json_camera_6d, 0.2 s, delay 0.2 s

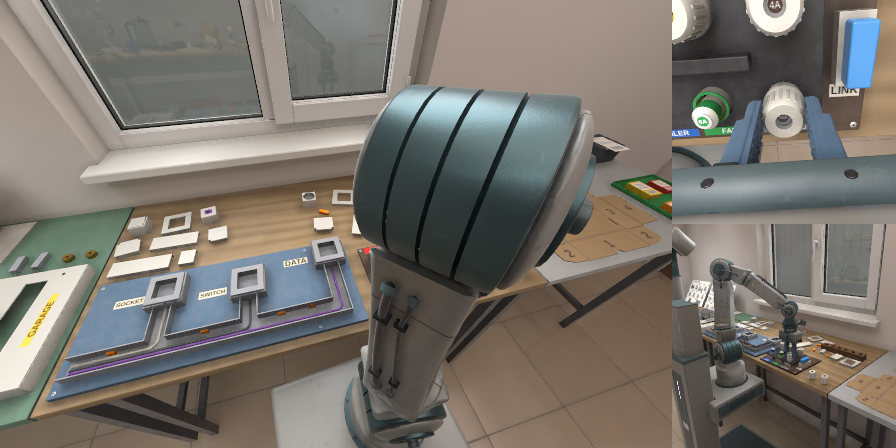R 265 101 589, 0 71 70, 96 -18 19, 33. Base. Camera 549, 0 -71 -70
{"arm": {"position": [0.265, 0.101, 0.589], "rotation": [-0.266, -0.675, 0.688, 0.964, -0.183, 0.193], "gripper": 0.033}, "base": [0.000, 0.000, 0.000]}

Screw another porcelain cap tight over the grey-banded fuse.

{"arm": {"position": [0.265, 0.101, 0.589], "rotation": [0.092, -0.698, 0.711, 0.996, 0.068, -0.062], "gripper": 0.000}, "base": [0.000, 0.000, 0.000]}
